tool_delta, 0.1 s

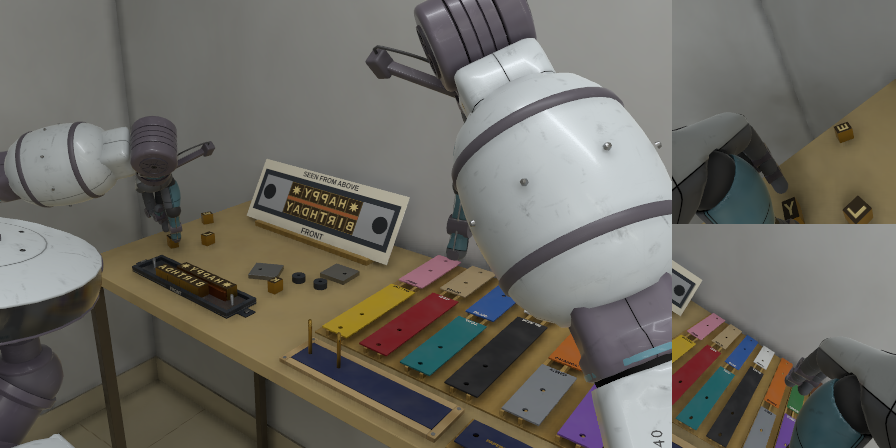R 177 276 670, 0 100 0, 64 0 77, 119, tips 21 -14 152, 30 130 154, 6 130 155. L -342 519 1232, 13 99 12, 59 2 -81, 18, tips 21 -31 153, 22 -85 155, 9 -54 92. Base. Camera 562, 0 38 92, 100 -1 0

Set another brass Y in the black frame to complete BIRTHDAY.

R500499500 L497500512500500500499t500499500i500500500m500500500 B500500500
